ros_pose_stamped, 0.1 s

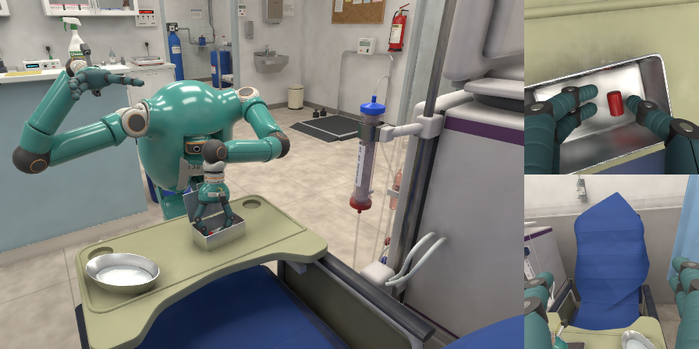R 431 -348 455, 99 11 -7, 11 -99 -2, 126, tips 0 -75 146, 12 74 147, -12 74 147. L 534 -152 30, 22 -18 -96, -21 -97 13, 31, tips 0 25 146, 12 -23 146, -12 -24 147. Camera 1307 -485 594, -76 50 -42, 55 84 -1
right_pose: {position: {x: 0.4306, y: -0.3481, z: 0.4546}, orientation: {x: -0.731, y: -0.034, z: -0.681, w: 0.044}}
right_gripper: {position: 0.1261}
right_thumb: {thumb_x: 0.0000, thumb_y: -0.0749, thumb_z: 0.1456}
right_index: {index_x: 0.0115, index_y: 0.0736, index_z: 0.1467}
right_middle: {middle_x: -0.0115, middle_y: 0.0736, middle_z: 0.1467}
left_pose: {position: {x: 0.5344, y: -0.1523, z: 0.0304}, orientation: {x: 0.985, y: -0.098, z: 0.119, w: 0.079}}
left_gripper: {position: 0.0312}
left_thumb: {thumb_x: 0.0000, thumb_y: 0.0250, thumb_z: 0.1460}
left_index: {index_x: 0.0115, index_y: -0.0229, index_z: 0.1462}
left_middle: {middle_x: -0.0115, middle_y: -0.0237, middle_z: 0.1469}

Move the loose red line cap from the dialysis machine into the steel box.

left_pose: {position: {x: 0.5335, y: -0.1512, z: 0.0374}, orientation: {x: 0.985, y: -0.098, z: 0.119, w: 0.079}}
left_gripper: {position: 0.0317}
left_thumb: {thumb_x: 0.0000, thumb_y: 0.0254, thumb_z: 0.1459}
left_index: {index_x: 0.0115, index_y: -0.0234, index_z: 0.1462}
left_middle: {middle_x: -0.0115, middle_y: -0.0239, middle_z: 0.1469}
